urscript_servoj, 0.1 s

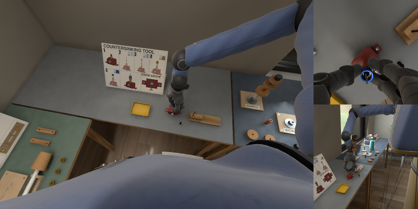R joints 82 34 -120 119 -63 -22 -36, 532 -146 87, 0 0 -100, -88 -47 0, 9, tips 0 -19 176, 15 13 177, -15 14 178. Torso joints 919. Camera 121 -11 914, 46 -3 -89, -7 -100 0
servoj([1.4291, 0.6004, -2.0883, 2.0852, -1.0948, -0.3922, -0.6327])
rq_move(239)
set_thumb([0.000, -0.019, 0.176])
set_index([0.015, 0.013, 0.177])
set_middle([-0.015, 0.014, 0.178])
set_torso([0.919])

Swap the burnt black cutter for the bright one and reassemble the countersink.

servoj([1.4046, 0.6124, -2.0513, 2.0804, -1.1217, -0.3952, -0.1990])
rq_move(255)
set_thumb([0.000, -0.011, 0.173])
set_index([0.015, 0.007, 0.175])
set_middle([-0.015, 0.005, 0.174])
